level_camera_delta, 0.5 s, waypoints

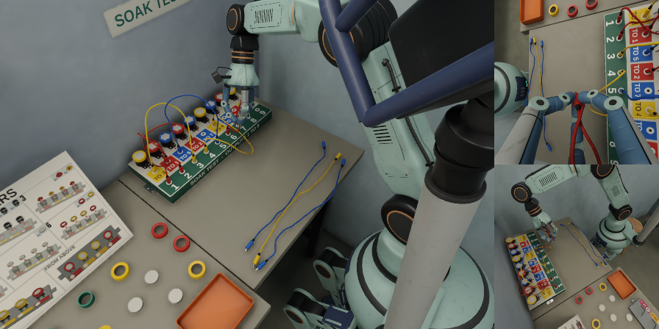R -37 600 681, -9 86 -49, -30 45 84, 5, tips 0 -10 146, 10 5 145, -8 5 146. Base. Camera 781, -2 76 65, 100 3 0

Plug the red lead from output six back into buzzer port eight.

R491468593528466506507t500520488i478488484m524486482 B500500500
